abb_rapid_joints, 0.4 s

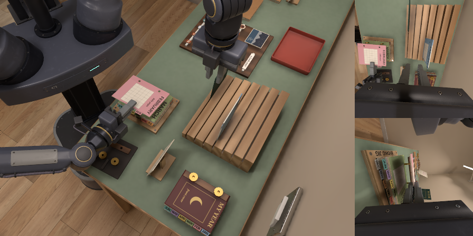R joints 34 93 47 95 -5 45 -26, 350 98 894, -40 91 -14, -6 13 99, 2. L joints -1 28 -2 82 -21 71 -60, 513 273 1090, 0 0 -100, 91 41 0, 18. Torso joints 583. Base. Camera 827 -42 1654, -41 26 -87, 56 83 -1
T_ROB_R: MoveAbsJ [34.1,93.0,47.1,94.7,-4.5,44.6,-26.1], vmax, fine, tool0;
T_ROB_R: g_MoveTo 1.9;
T_ROB_L: MoveAbsJ [-0.8,27.6,-2.0,82.3,-20.5,70.8,-60.1], vmax, fine, tool0;
T_ROB_L: g_MoveTo 18.0;
Set_torso [582.9];
Set_base [0.0,0.0,0.0];

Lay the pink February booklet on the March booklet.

T_ROB_R: MoveAbsJ [33.0,94.0,47.1,94.3,-4.5,43.5,-26.2], vmax, fine, tool0;
T_ROB_R: g_MoveTo 0.0;
T_ROB_L: MoveAbsJ [1.2,31.3,-2.2,78.7,-20.0,70.3,-62.2], vmax, fine, tool0;
